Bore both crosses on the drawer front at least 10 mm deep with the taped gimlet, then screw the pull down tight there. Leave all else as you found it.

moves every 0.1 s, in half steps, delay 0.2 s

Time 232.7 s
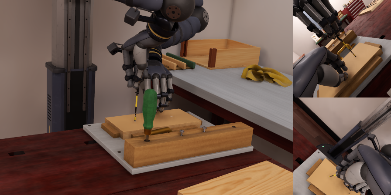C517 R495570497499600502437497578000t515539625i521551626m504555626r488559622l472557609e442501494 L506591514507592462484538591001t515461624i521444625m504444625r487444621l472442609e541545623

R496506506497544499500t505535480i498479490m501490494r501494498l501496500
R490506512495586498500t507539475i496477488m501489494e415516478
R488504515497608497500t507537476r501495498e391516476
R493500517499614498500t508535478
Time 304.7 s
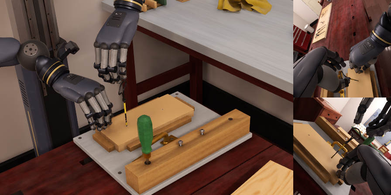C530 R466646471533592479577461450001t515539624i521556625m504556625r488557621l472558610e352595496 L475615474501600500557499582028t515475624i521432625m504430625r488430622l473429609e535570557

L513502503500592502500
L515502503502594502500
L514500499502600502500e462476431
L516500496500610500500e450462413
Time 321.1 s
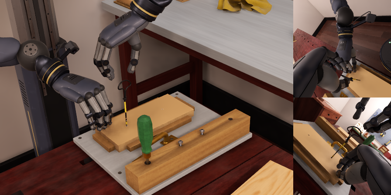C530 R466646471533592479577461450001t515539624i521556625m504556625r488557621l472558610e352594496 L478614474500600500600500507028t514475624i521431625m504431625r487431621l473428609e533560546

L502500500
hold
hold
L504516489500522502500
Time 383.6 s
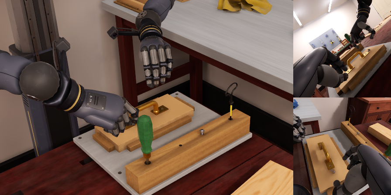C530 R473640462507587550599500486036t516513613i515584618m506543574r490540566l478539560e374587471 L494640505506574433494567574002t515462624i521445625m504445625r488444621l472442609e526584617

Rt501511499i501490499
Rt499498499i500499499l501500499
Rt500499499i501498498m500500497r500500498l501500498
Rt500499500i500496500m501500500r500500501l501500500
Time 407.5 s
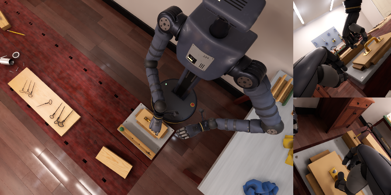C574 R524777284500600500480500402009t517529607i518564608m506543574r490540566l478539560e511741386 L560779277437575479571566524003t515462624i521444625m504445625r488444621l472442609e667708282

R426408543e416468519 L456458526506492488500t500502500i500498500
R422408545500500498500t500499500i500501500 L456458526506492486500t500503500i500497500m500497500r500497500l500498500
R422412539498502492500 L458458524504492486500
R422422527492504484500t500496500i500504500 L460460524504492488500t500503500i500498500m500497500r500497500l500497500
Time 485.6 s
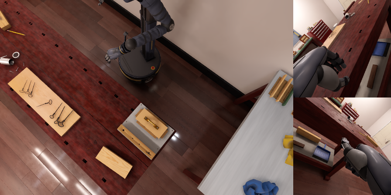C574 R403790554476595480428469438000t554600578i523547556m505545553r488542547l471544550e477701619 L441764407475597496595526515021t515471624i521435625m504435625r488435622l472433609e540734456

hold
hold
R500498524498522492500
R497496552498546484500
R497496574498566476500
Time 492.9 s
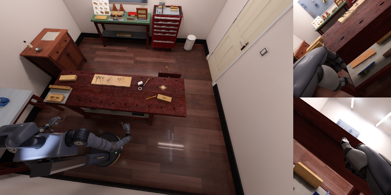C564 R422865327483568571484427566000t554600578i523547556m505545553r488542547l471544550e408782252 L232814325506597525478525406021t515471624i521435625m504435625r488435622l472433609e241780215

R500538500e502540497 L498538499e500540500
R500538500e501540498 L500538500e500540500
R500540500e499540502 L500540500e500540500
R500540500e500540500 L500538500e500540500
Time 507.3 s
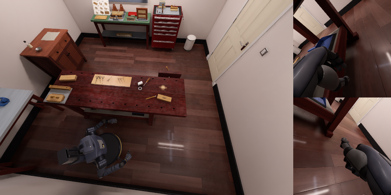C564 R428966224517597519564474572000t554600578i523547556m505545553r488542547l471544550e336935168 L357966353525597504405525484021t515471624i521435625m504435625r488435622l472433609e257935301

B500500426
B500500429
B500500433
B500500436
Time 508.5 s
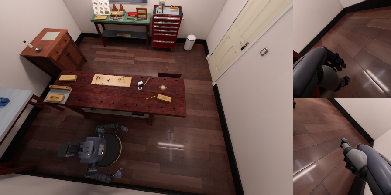C564 R400966169524597508592474528000t554600578i523547556m505545553r488542547l471544550e290935169 L406966315524597490410526536021t515471624i521435625m504435625r488435622l472433609e295935324

B500500485
L499500502 B500500491
hold
B502500500
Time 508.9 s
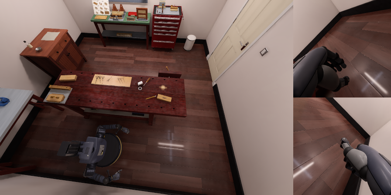C564 R395966164525597506594474523000t554600578i523547556m505545553r488542547l471544550e285935171 L410966310523597489413526541021t515471624i521435625m504435625r488435622l472433609e301935325

B506500501
R502500501 B510500501
B514500501
B518500500
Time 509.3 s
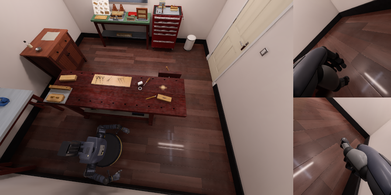C564 R397966164525597506594474522000t554600578i523547556m505545553r488542547l471544550e286935171 L412966310523597489413526542021t515471624i521435625m504435625r488435622l472433609e302935325

B522500500
B525500500
B528500500
B532500500
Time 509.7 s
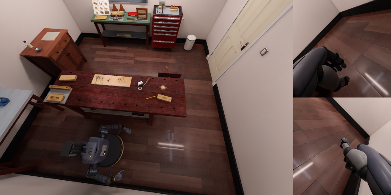C564 R405966163525597506594474522000t554600578i523547556m505545553r488542547l471544550e293935170 L420966309523597489413526541021t515471624i521435625m504435625r488435622l472433609e309935325

B536500500
B539500500
B542500500
B545500500
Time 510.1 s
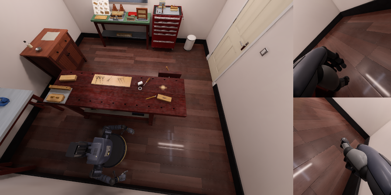C564 R419966162525597506594474522000t554600578i523547556m505545553r488542547l471544550e307935169 L434966308523597489413526541021t515471624i521435625m504435625r488435622l472433609e323935323

B548500501
B551500501
B554500500
B557500500
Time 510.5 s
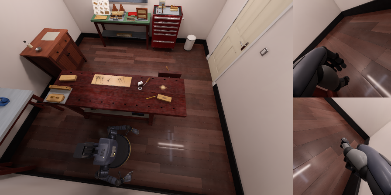C564 R439965160525597506594474523000t554600578i523547556m505545553r488542547l471544550e326935167 L454966306523597489413526541021t515471624i521435625m504435625r488435622l472433609e342935321

B560500500
B562500500
B564500500
B565500501
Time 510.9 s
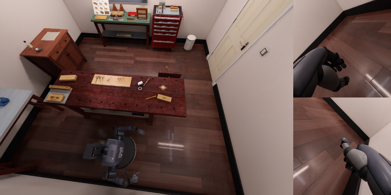C564 R464965157525597506594474523000t554600578i523547556m505545553r488542547l471544550e351935164 L479966303523597489413526541021t515471624i521435625m504435625r488435622l472433609e366935319

B567500501
B569500500
B572500500
B573500500
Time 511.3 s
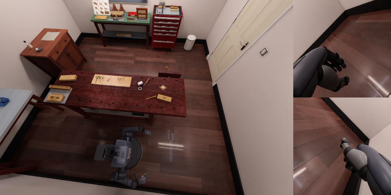C564 R493965155525597506594474523000t554600578i523547556m505545553r488542547l471544550e379935162 L507966300523597489413526541021t515471624i521435625m504435625r488435622l472433609e394935316

B574500501
B574500501
B575500500
B576500500
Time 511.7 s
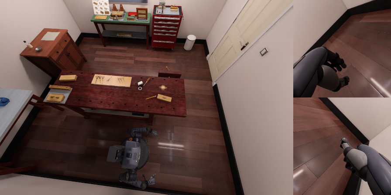C564 R525965152525597506594474523000t554600578i523547556m505545553r488542547l471544550e410935158 L539966297523597489413526541021t515471624i521435625m504435625r488435622l472433609e426935313

B576500500
B576500501
B577500501
B577500500
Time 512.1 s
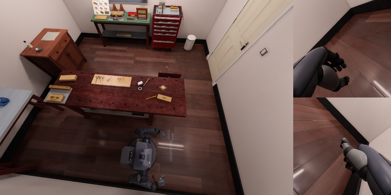C564 R557966148525597506594474523000t554600578i523547556m505545553r488542547l471544550e443935155 L572966294523597489412525541021t515471624i521435625m504435625r488435622l472433609e458935310

B576500500
B575500500
B575500501
B574500500
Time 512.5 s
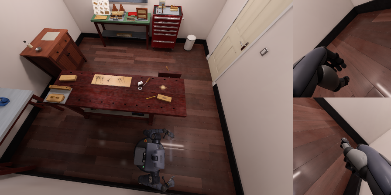C564 R591966145525597506594474523000t554600578i523547556m505545553r488542547l471544550e476935152 L605966291523597489412526541021t515471624i521435625m504435625r488435622l472433609e491935306

B573500500
B572500500
B570500501
B568500501
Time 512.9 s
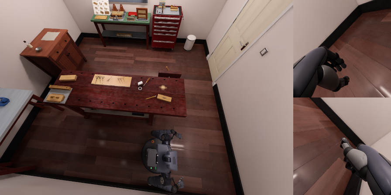C564 R623966142525597506594474523000t554600578i523547556m505545553r488542547l471544550e508935149 L636966288523597489412526541021t515471624i521435625m504435625r488435622l472433609e523935303

B566500500
B565500500
B563500500
B560500501
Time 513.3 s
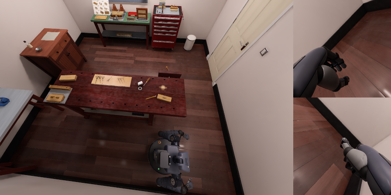C564 R652966140525597506594474523000t554600578i523547556m505545553r488542547l471544550e538935146 L666966286523597489412525541021t515471624i521435625m504435625r488435622l472433609e553935301

B558500500
B555500500
B552500500
B549500501
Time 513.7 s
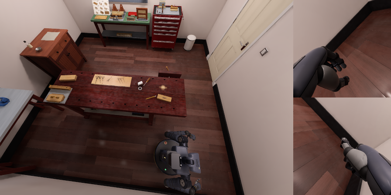C564 R678966137525597506594474523000t554600578i523547556m505545553r488542547l471544550e564935144 L691966283523597489412526541021t515471624i521435625m504435625r488435622l472433609e579935298

B547500500
B544500500
B540500500
B537500500
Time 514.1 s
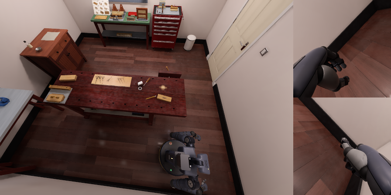C564 R699966135525597506594474523000t554600578i523547556m505545553r488542547l471544550e586935142 L712966281523597489412525541021t515471624i521435625m504435625r488435622l472433609e601935296

B533500500
B530500500
B526500501
B523500500
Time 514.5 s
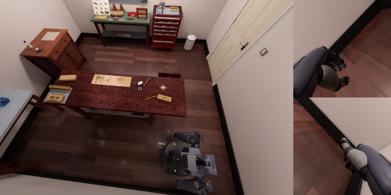C564 R714966134525597507594475523000t554600578i523547556m505545553r488542547l471544550e602935140 L728966280523597489412525541021t515471624i521435625m504435625r488435622l472433609e617935295

B519500500
B515500500
B511500500
B508500500
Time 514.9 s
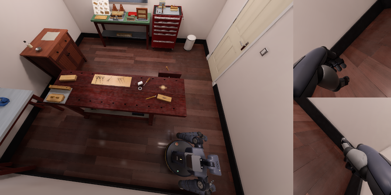C564 R724966133525597507594474523000t554600578i523547556m505545553r488542547l471544550e613935139 L737966279523597489412525541021t515471624i521435625m504435625r488435622l472433609e627935294

hold
B504500503
B508500511
B517501524
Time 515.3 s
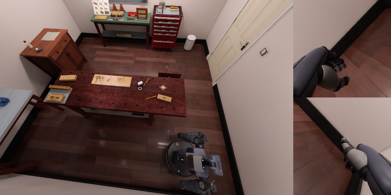C564 R727966133525597507594474523000t554600578i523547556m505545553r488542547l471544550e616935139 L740966279523597489412525541021t515471624i521435625m504435625r488435622l472433609e631935293

B525501536
R502500501500498500500 B533502545
R502500501 L499500502 B540502553
B546503562
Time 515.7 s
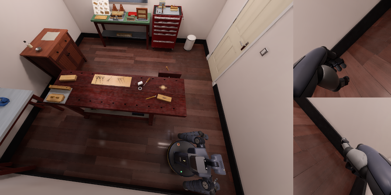C564 R741965139524597509592474531000t554600578i523547556m505545553r488542547l471544550e628935137 L743966286524597491409526533021t515471624i521435625m504435625r488435622l472433609e632935292

B551503568
B554504573
B556504576
R502500501 B557505578
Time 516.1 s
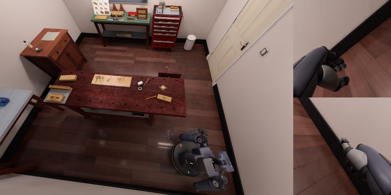C564 R774965159522597513583474549000t554600578i523547556m505545553r488542547l471544550e662935134 L747966303525597496405526515021t515471624i521435625m504435625r488435622l472433609e637935288

B557504577
B556504574
B553504571
B549504567
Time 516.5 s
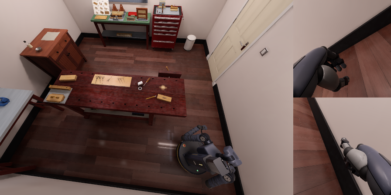C564 R809966192518597518570474567000t554600578i523547556m505545553r488542547l471544550e705935141 L748966325525597502404526492021t515471624i521435625m504435625r488435622l472433609e645935284

B543503558
B537502548
R498498499 B530502539
B522502530
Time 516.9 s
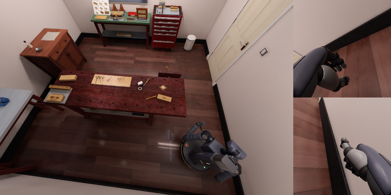C564 R830966224514597521555474579000t554600578i523547556m505545553r488542547l471544550e740935155 L745966343525597507407525474021t515471624i521435625m504435625r488435622l472433609e652935283

B513501518
R499500497 L503498499
hold
hold
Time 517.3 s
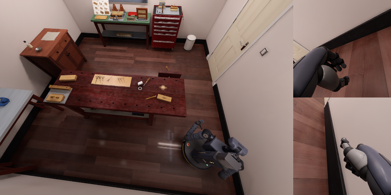C564 R837966238513597522549474583000t554600578i523547556m505545553r488542547l471544550e755935163 L743966350524597508409525467021t515471624i521435625m504435625r488435622l472433609e655935283

hold
hold
hold
hold
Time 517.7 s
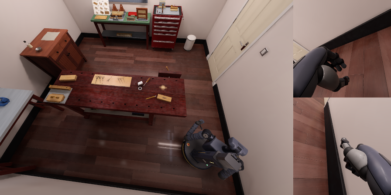C564 R837966237513597522549474583000t554600578i523547556m505545553r488542547l471544550e755935163 L743966350524597509409526467021t515471624i521435625m504435625r488435622l472433609e656935283

hold
hold
B501500502
B505500510
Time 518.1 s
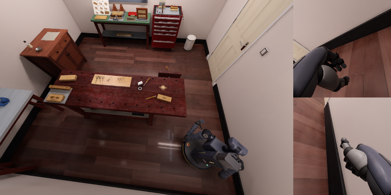C564 R837966238513597522549474583000t554600578i523547556m505545553r488542547l471544550e755935163 L743966350524597509409526467021t515471624i521435625m504435625r488435622l472433609e656935283

B511500522
B516500533
R501500503 B521501541
L497500501 B525501550
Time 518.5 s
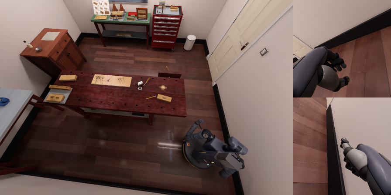C564 R839966246512597523545474586000t554600578i523547556m505545553r488542547l471544550e759935166 L740966353524597510411526462021t515471624i521435625m504435625r488435622l472433609e656935282

B529501557
B532502564
B535502572
B536502575
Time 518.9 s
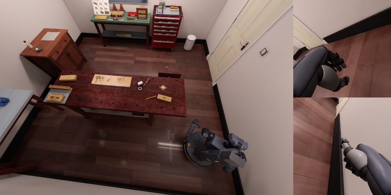C564 R844965273508597525530474592000t554600578i523547556m505545553r488542547l471544550e778935180 L728966363522597514419526448021t515471624i521435625m504435625r488435622l472433609e657935279

B537502576
R499500502 B536502578
B535502576
B533502572
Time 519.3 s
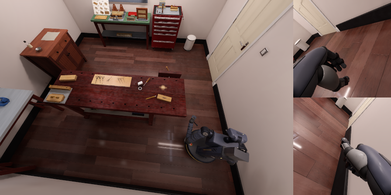C564 R844966311502597526508474596000t554600578i523547556m505545553r488542547l471544550e800935205 L711966372518597518432526431021t515471624i521435625m504435625r488435622l472433609e660935274

B531502566
B527502558
R501500498 B523501549
B518501538
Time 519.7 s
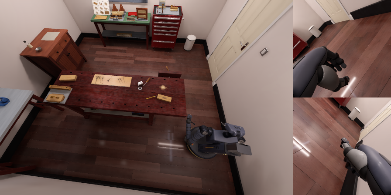C564 R836966346496597525488474596000t554600578i523547556m505545553r488542547l471544550e815935234 L692966377514597521449526418021t515471624i521435625m504435625r488435622l472433609e664935271

B513501529
R501498498 B508501519
L502500501
R501500498 B503501502
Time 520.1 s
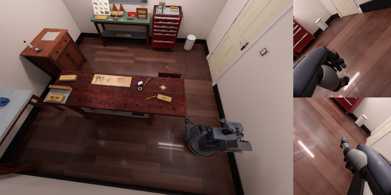C564 R829966362494597525478474594000t554600578i523547556m505545553r488542547l471544550e821935251 L683966378511597523457526413021t515471624i521435625m504435625r488435622l472433609e666935269

B506501502
B511501502
R500500500 B516501500
B520501498
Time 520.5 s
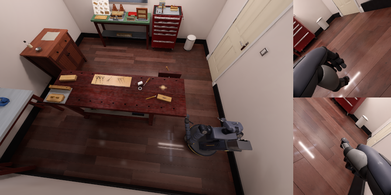C564 R829966365494597525477474594000t554600578i523547556m505545553r488542547l471544550e822935253 L683966380511597523458526413021t515471624i521435625m504435625r488435622l472433609e667935270

B524500496
B528500495
B533500495
B537500495
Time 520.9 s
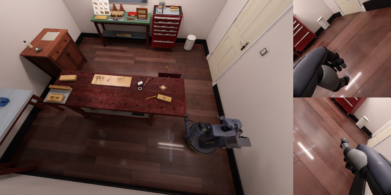C564 R829966374493597525476474594000t554600578i523547556m505545553r488542547l471544550e823935262 L683966389511597523459526413021t515471624i521435625m504435625r488435622l472433609e668935278

B540500495
B543500495
B547499495
B551499495
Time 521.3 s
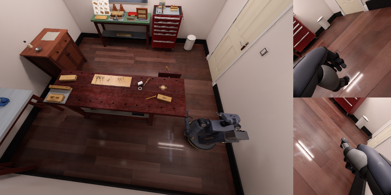C564 R831966391493597525476474594000t554600578i523547556m505545553r488542547l471544550e825935278 L685966405511597523459526412021t515471624i521435625m504435625r488435622l472433609e669935293

B554499497
B557499498
B560499498
B562499499
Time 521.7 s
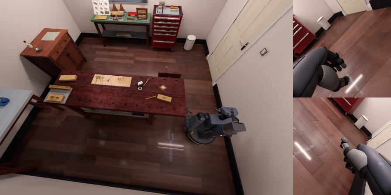C564 R833966412493597525477474594000t554600578i523547556m505545553r488542547l471544550e827935299 L687966427511597523459526413021t515471624i521435625m504435625r488435622l472433609e672935315

B565499500
B567499500
B569499501
B570499502
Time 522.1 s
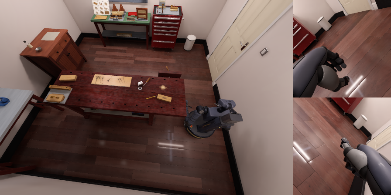C564 R836966439494597525477474594000t554600578i523547556m505545553r488542547l471544550e829935325 L691966455511597523458526413021t515471624i521435625m504435625r488435622l472433609e674935342

B572500503
B574500503
B575500501
B575499500
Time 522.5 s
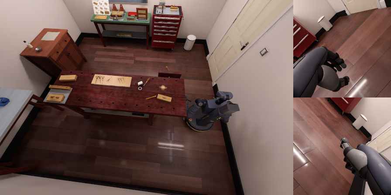C564 R839966470493597525477474594000t554600578i523547556m505545553r488542547l471544550e833935356 L693966485511597523458526413021t515471624i521435625m504435625r488435622l472433609e677935372

B575500501
B576500502
B576500501
B576500500
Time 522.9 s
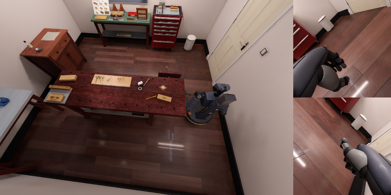C564 R843966503493597525477474594000t554600578i523547556m505545553r488542547l471544550e836935388 L697966518511597523459526413021t515471624i521435625m504435625r488435622l472433609e681935405

B576500501
B575500501
B573500501
B572500501
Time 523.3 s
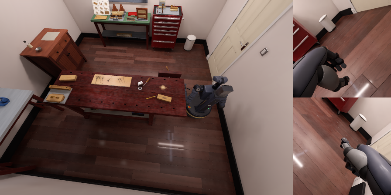C564 R846966536493597525477474594000t554600578i523547556m505545553r488542547l471544550e839935421 L700966551511597523459525413021t515471624i521435625m504435625r488435622l472433609e684935437

B571500500
B569500500
B567500500
B565500501
